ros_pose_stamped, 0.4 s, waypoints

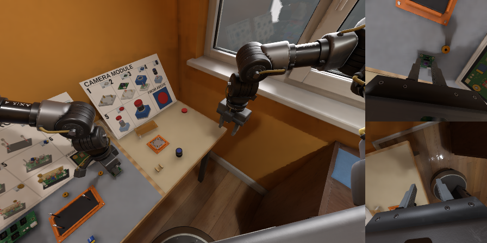R 480 -270 134, 0 0 -100, -82 -57 0, 50. L 445 216 23, 0 0 -100, 75 66 0, 27. Base. Camera 129 -15 591, 68 -13 -73, -18 -98 0
right_pose: {position: {x: 0.4805, y: -0.2696, z: 0.1344}, orientation: {x: -0.887, y: 0.462, z: -0.002, w: 0.001}}
right_gripper: {position: 0.0503}
left_pose: {position: {x: 0.4449, y: 0.2155, z: 0.0229}, orientation: {x: -0.410, y: -0.912, z: 0.000, w: 0.000}}
left_gripper: {position: 0.0271}
base: {forward: 0.0000, left: 0.0000, turn_left: 0.000}

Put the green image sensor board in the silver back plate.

right_pose: {position: {x: 0.4806, y: -0.2696, z: 0.1343}, orientation: {x: -0.887, y: 0.462, z: -0.002, w: 0.001}}
left_pose: {position: {x: 0.4460, y: 0.2152, z: 0.0151}, orientation: {x: -0.414, y: -0.910, z: 0.000, w: 0.001}}
base: {forward: 0.0001, left: 0.0000, turn_left: 0.000}
